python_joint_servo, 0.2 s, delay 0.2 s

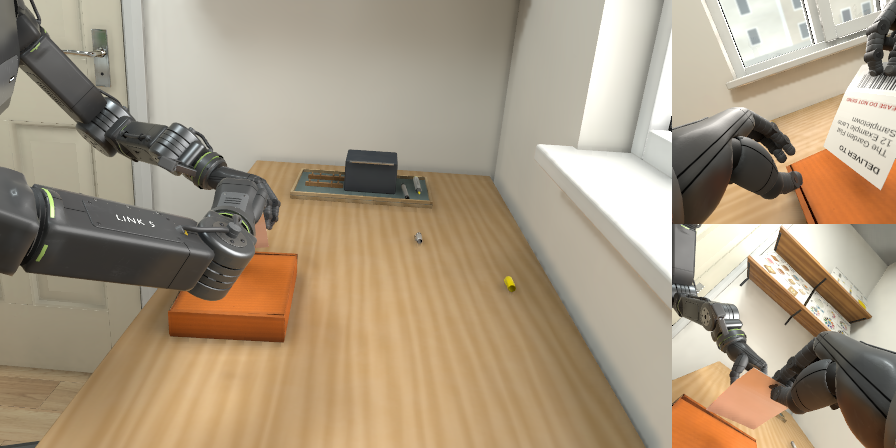R joints 22 71 -51 100 -1 50 60, 433 -210 146, 24 77 -59, 21 55 81, 0, tips 12 34 104, 20 41 105, 4 44 105, -9 36 47, -18 35 43. L joints 34 23 -67 107 -1 -41 72, 483 -93 85, 22 -56 -80, -86 27 -43, 18, tips 12 -24 105, 20 -54 105, 5 -54 105, -8 -34 56, -18 -33 50. Torso joints 700. Base. Camera 323 -1020 443, 28 89 -35, 96 -28 5
right.servo_j([0.382, 1.246, -0.885, 1.744, -0.024, 0.874, 1.046])
right.gripper.move(0.000)
right.move_thumb(0.012, 0.034, 0.104)
right.move_index(0.020, 0.041, 0.105)
right.move_middle(0.004, 0.044, 0.105)
right.move_ring(-0.009, 0.036, 0.047)
right.move_little(-0.018, 0.035, 0.043)
left.servo_j([0.592, 0.409, -1.172, 1.866, -0.015, -0.712, 1.256])
left.gripper.move(0.018)
left.move_thumb(0.012, -0.024, 0.105)
left.move_index(0.020, -0.054, 0.105)
left.move_middle(0.005, -0.054, 0.105)
left.move_ring(-0.008, -0.034, 0.056)
left.move_little(-0.018, -0.033, 0.050)
torso.move(0.700)
base.move(0.000, 0.000, 0.000)

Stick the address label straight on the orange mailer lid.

right.servo_j([0.301, 1.247, -0.863, 1.793, 0.078, 0.749, 0.994])
right.move_thumb(0.015, 0.048, 0.098)
right.move_index(0.019, 0.038, 0.103)
right.move_middle(0.004, 0.041, 0.103)
right.move_ring(-0.009, 0.035, 0.047)
left.move_thumb(0.012, -0.024, 0.104)
left.move_middle(0.005, -0.055, 0.105)
